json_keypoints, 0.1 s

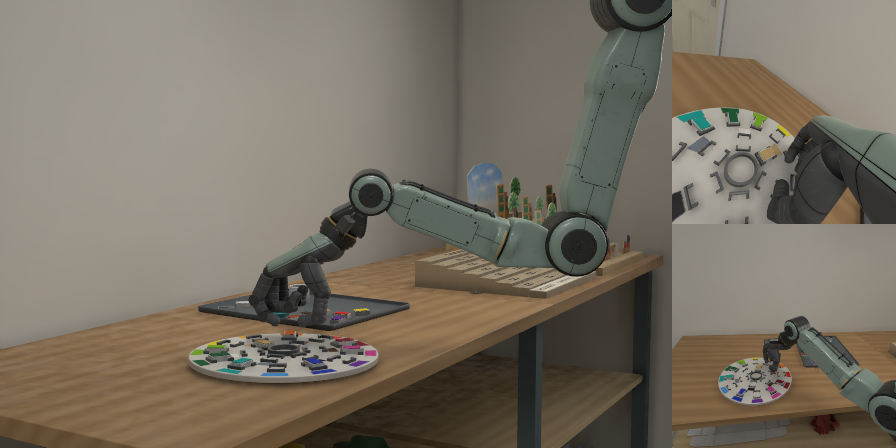R 527 335 41, -3 13 -99, 95 31 1, 16, tips 22 31 128, 23 81 130, 8 52 89, -13 48 79. Base. Camera -444 1566 364, 58 -81 -10, -82 -58 0
{"arm": {"points": [531.1, 318.7, 159.9, 510.2, 329.0, 40.8, 544.7, 340.2, 41.2], "thumb": [21.9, 31.3, 128.4], "index": [22.9, 81.3, 130.4], "middle": [8.2, 52.1, 89.5], "ring": [-13.3, 48.3, 79.4]}, "base": [0.0, 0.0, 0.000]}

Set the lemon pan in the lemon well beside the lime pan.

{"arm": {"points": [545.0, 266.7, 160.0, 522.6, 273.9, 40.9, 556.0, 288.5, 41.1], "thumb": [21.9, 30.9, 129.0], "index": [22.8, 81.1, 130.3], "middle": [8.2, 52.1, 89.6], "ring": [-13.3, 48.5, 78.8]}}
